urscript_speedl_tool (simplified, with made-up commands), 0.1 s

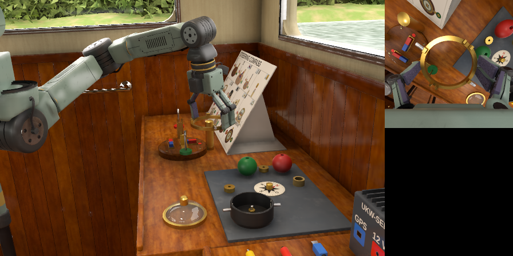R 40 310 983, 11 99 10, 69 -1 -72, 114. Base. Camera 1266, -1 32 95, 100 4 0

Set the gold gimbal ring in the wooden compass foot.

speedl(in_tool([0.048, -0.235, -0.046, 0.00, 0.00, 0.00]), a=5)
rq_move(34)
set_base([0.000, 0.000, 0.00])
